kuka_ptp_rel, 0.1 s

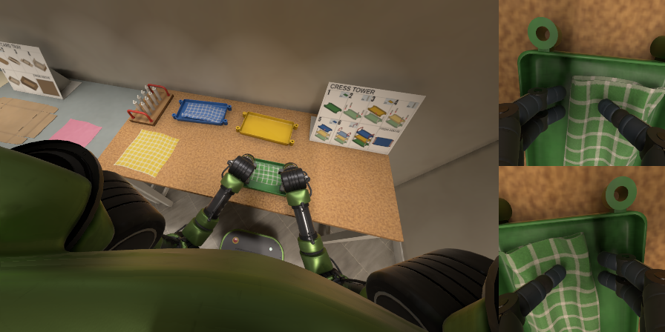R joints -28 -11 124 -20 -74 -152, 421 -83 29, 4 0 -100, -100 2 -4, 33, tips 0 -26 146, 12 25 147, -12 24 147. L joints -25 -12 124 -17 -73 -156, 422 100 30, 4 0 -100, 100 0 4, 33, tips 0 26 145, 12 -25 147, -12 -24 147. Torso joints 638. Base. Camera 94 14 775, 45 10 -89, 22 -97 0

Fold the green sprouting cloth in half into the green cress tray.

R: PTP_REL {A1 0.01, A2 -0.15, A3 -0.39, A4 -0.05, A5 0.52, A6 0.18}
R: GRIP(33.6)
L: PTP_REL {A1 0.00, A2 -0.06, A3 -0.36, A4 -0.04, A5 0.40, A6 0.13}
L: GRIP(33.6)
